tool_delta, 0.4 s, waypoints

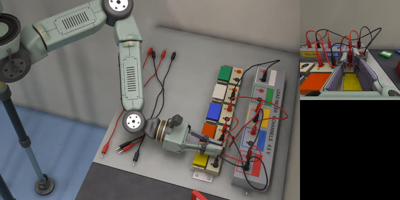R 182 1021 673, 95 8 -30, -30 0 -95, 12. Base. Camera 1084, -1 77 64, 100 1 0

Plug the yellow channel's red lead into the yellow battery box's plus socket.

R497500501501500499498 B500500500
